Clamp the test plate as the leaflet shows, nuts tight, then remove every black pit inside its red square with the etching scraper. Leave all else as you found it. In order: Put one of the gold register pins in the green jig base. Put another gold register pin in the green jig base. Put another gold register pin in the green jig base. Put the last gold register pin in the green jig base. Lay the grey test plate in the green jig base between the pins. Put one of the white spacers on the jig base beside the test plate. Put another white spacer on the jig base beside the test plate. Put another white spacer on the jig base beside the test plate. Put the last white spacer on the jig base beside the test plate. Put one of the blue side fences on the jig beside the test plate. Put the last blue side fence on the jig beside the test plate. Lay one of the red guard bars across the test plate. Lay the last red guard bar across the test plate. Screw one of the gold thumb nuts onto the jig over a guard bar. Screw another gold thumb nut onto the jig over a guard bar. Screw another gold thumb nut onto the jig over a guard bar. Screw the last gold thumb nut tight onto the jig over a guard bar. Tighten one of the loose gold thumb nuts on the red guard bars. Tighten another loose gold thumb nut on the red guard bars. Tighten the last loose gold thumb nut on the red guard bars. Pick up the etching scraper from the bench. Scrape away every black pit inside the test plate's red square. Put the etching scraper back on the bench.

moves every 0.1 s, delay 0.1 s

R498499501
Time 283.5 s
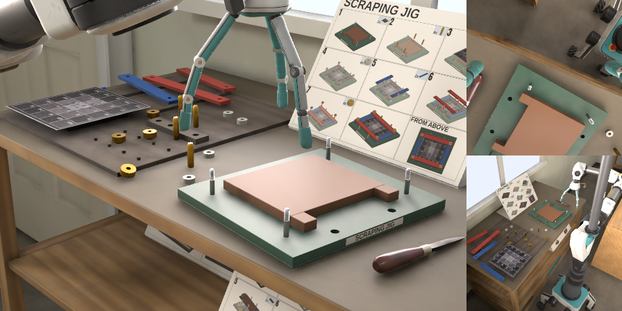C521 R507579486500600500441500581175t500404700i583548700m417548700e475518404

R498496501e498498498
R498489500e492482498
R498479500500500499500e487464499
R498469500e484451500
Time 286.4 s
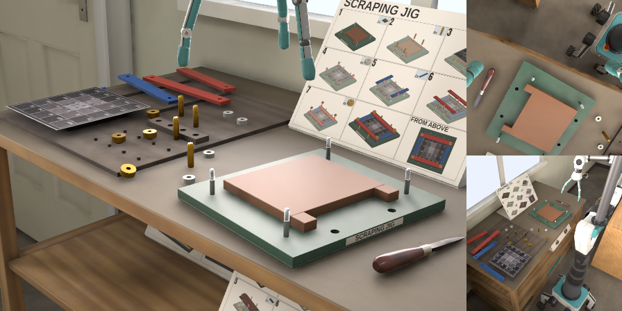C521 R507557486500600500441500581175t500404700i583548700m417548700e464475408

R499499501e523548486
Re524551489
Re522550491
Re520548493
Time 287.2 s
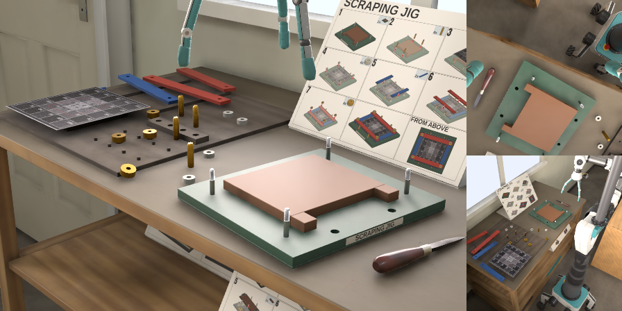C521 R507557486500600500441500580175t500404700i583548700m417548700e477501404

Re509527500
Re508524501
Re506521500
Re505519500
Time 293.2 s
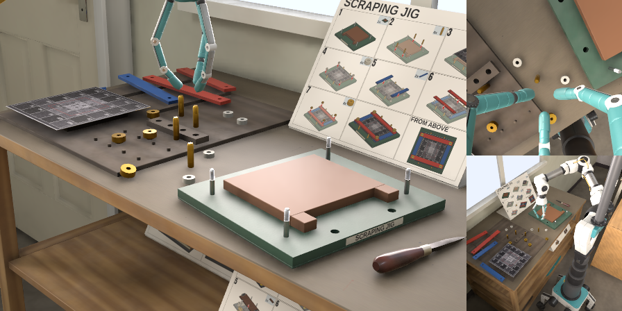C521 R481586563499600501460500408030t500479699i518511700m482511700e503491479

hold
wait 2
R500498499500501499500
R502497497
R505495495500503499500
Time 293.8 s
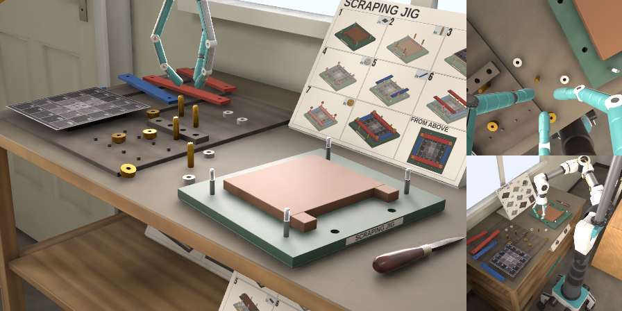C521 R481586563500600501459500409030t500479699i518511700m482511700e503491479

R508493492500504498500e498493488
R511491489500506498500e497491485
R514488486500507498500e495487481
R516486483500508498500e495487477
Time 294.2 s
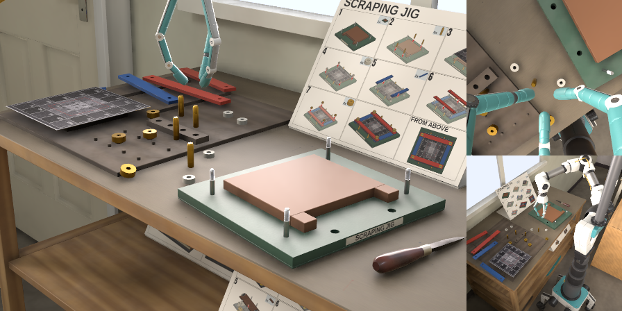C521 R485584560501600501455501411030t500479699i518511700m482511700e502488475

R519485479500509497500e493485473
R520483476501510497500e491484470
R521481474501512497500e490485466
R522479472502514498500e489486463
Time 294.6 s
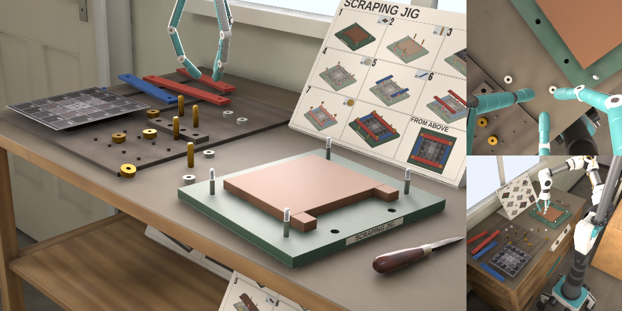C521 R491579553504600501446503416030t500479699i518511700m482511700e500482466

R522478470502515498500e487486460
R521477467503516498500e485486457
R519477465504516499500e482488454
R517476464505517499500e481491451
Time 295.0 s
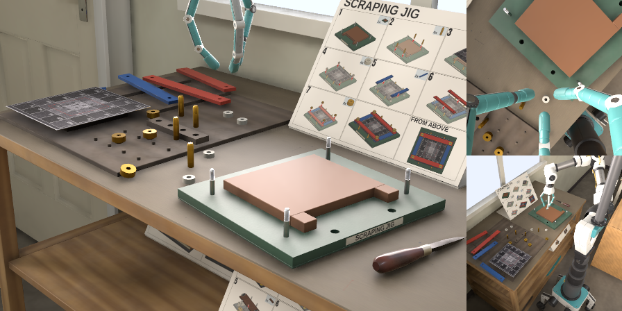C521 R499572543507600503433507426030t500479699i518511700m482511700e495478453

R514477464506518501500e479494450
R512477464507518501500e478497449
R509479464508519503500e477502448
R505480466509518504500e476507447
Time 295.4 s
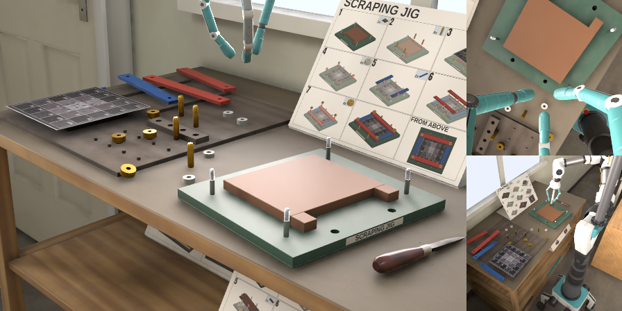C521 R504565532507599510420511441030t500479699i518511700m482511700e488476436

R501482468510518505500e476513447
R498483472511518506500e477518448
R494485475512517507500e478523450
R491487479513516509500e479528452
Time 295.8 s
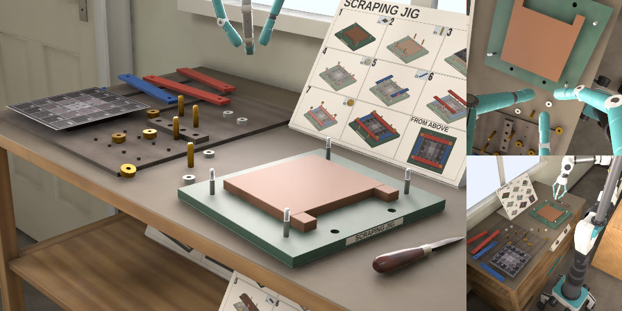C521 R505559522505598520409512461030t500479699i518511700m482511700e480480420

R488490483514514509500e481535455
R488493487514512510500e484541458
R489497489514510510500e487547462
R491502490512507509500e491553467
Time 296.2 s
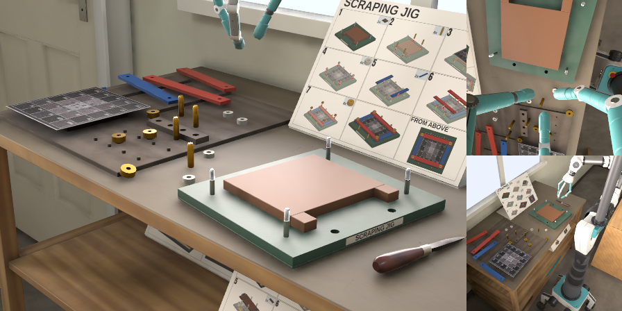C521 R502556517499594535403508477030t500479699i518511700m482511700e474491406

R494508491510504508500e497559475
R496515493508500507500e501564480
R498522497506497506500e507567489
R498527502504494505500e513569498
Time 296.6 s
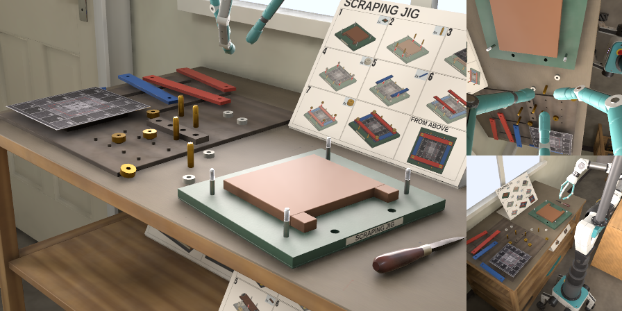C521 R500559515492588546402501482030t500479699i518511700m482511700e473510399

R496531508503491504500e518567507
R495532515501488503500e522561516
R492531521500486501500e524554524
R489529528499484500500e527546531
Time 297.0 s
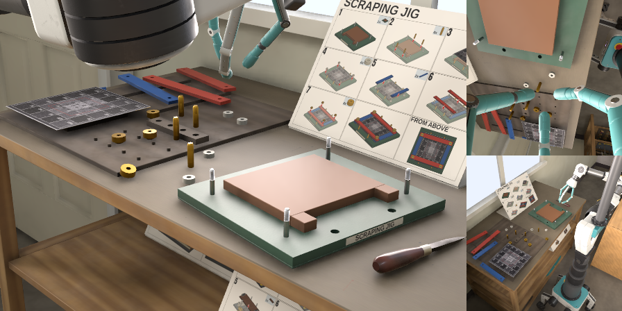C521 R499569516484586549404497473030t500479699i518511700m482511700e480531403

R486527533498481498500e529540537
R485524535497481497500e529531541
R483521535496480496500e529524544
R483518535495480495500e528517545
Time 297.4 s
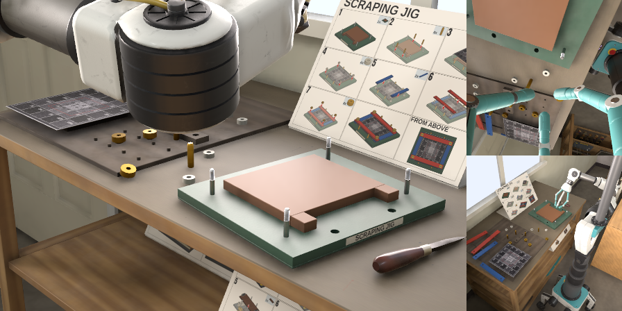C521 R494578526475587543411498454030t500479699i518511700m482511700e490543416

R483514535494480494500e528511548
R484511534494481492500e526505548
R484509532493481491500e524501547
R486507529493482490500e521496546
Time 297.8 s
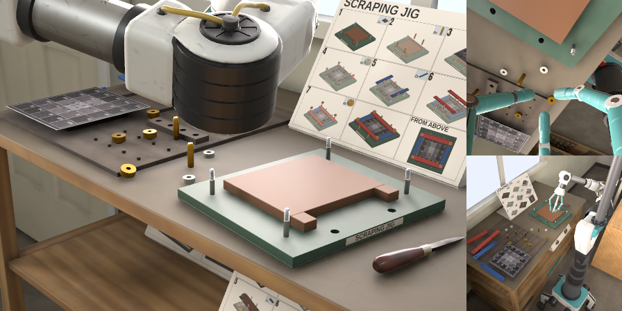C521 R489584536473591531423500436030t500479699i518511700m482511700e499546433

R487505527493482489500e519491545
R489503524493483489500e517487543
R491502522492484489500e515486541
R494501519492486489500e513483538
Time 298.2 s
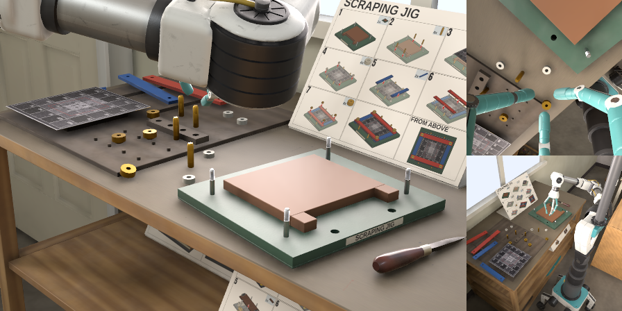C521 R486586544479596519438502422030t500479699i518511700m482511700e505543449

R495499517493487489500e510482534
R496498514493489489500e508483531
R497497512494490490500e506483527
R498498510494492491500e505484523
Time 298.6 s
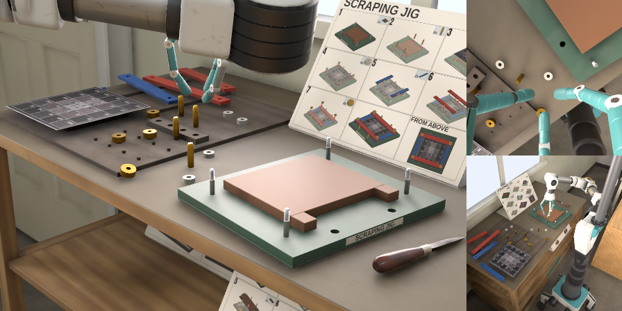C521 R485586549488599508450501413030t500479699i518511700m482511700e509538460

R499497508495493492500e504485518
R499497506496494493500e502488516
R499497505497495494500e501490512
R499498504497496496500
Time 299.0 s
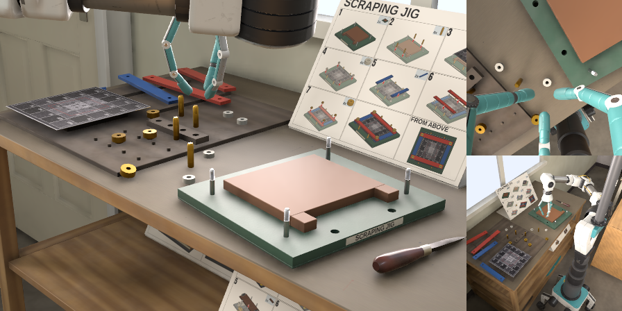C521 R486586551497600502457500410030t500479699i518511700m482511700e510533467

R499498503498498497500
hold
hold
hold
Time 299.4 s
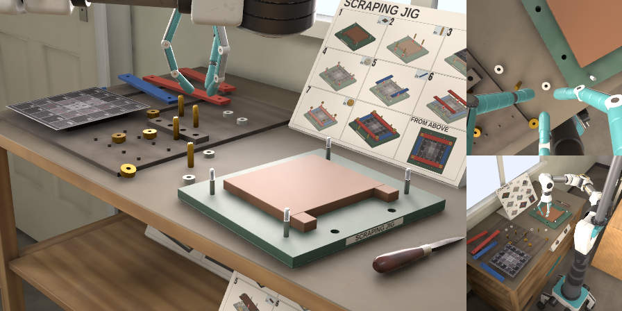C521 R487586552500600500460500409030t500479699i518511700m482511700e510532469

R495508508500496500500
R491518517500492500500
R486531529500488500500
R483539535500485500500
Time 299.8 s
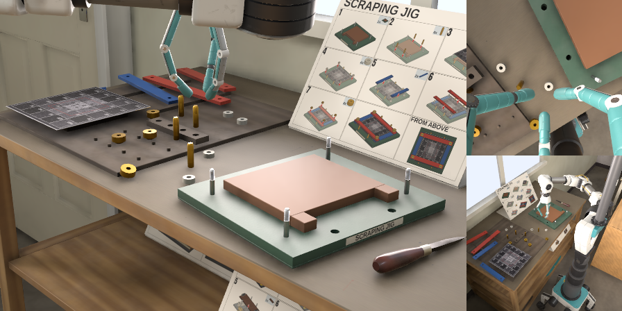C521 R485590556500600500466500406030t500479699i518511700m482511700e510534473

R483542535501485499500
R485542530501485499500
R490536520501489499500
R494530510500492500500
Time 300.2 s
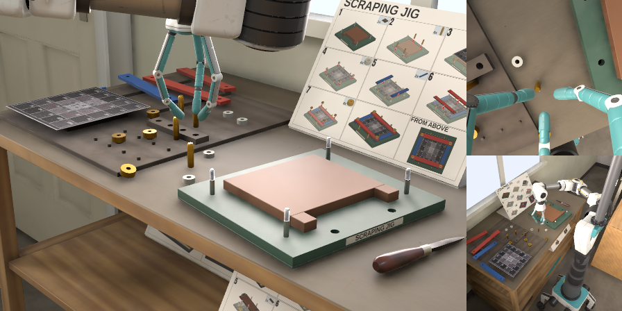C521 R480604566500600500482500402030t500479699i518511700m482511700e508541483

R498519504
hold
hold
hold
